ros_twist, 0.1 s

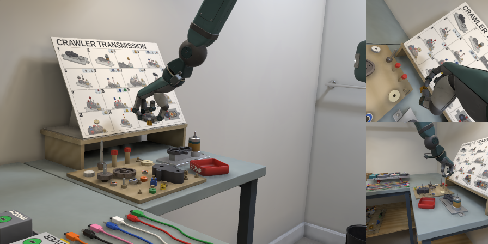R 686 -39 124, 4 -8 -100, 100 2 4, 2, tips 17 34 107, 22 56 109, 6 45 62. Base. Camera 125 1036 336, 39 -91 -17, -92 -40 5

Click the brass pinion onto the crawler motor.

twist: {linear: {x: -0.112, y: -0.209, z: 0.001}, angular: {x: 0.00, y: 0.03, z: -0.37}}
gripper: {position: 0.000}
thumb: {thumb_x: 0.012, thumb_y: 0.007, thumb_z: 0.000}
index: {index_x: 0.006, index_y: -0.009, index_z: -0.002}
middle: {middle_x: 0.000, middle_y: 0.000, middle_z: 0.000}
cmd_vel: {linear: {x: 0.000, y: 0.000}, angular: {z: 0.00}}
